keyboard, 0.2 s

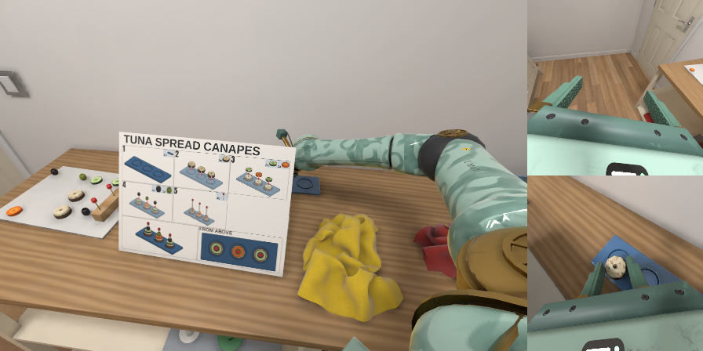R 16 481 629, -48 72 51, 72 -1 69, 39. L -589 214 -266, -81 43 40, 49 12 86, 110. Base. Head -38 38. Camera 538, 0 61 79, 100 0 0

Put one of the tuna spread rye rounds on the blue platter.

R> x4
